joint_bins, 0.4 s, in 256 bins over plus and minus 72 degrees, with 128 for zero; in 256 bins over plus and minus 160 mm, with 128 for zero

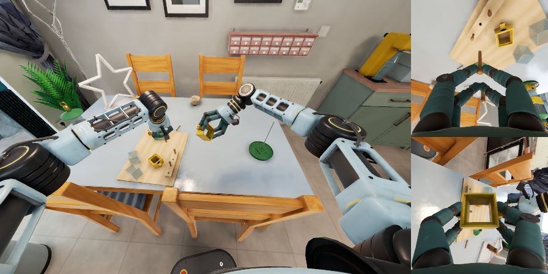R joints 79 37 -83 61 134 -77 -75, 562 -111 270, -15 78 -61, 6 62 78, 51, tips 19 -34 131, 19 33 131, -19 33 131, -19 -34 131. L joints 83 20 -84 74 60 -81 -15, 633 92 234, 41 8 -91, -32 95 -6, 5, tips 19 11 131, 19 -10 131, -19 -5 130, -19 6 130. Torso joints 749. Base. Head -11 46. Camera 135 -17 680, 68 -14 -72, -20 -98 0

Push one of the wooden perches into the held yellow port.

129 128 125 128 130 129 127 82 128 128 128 128 128 128 128 128 128 128 128 128 134 137 142 140 145 131 122 1 128 128 128 128 128 128 128 128 128 128 128 128 130 128 128 128 128 128
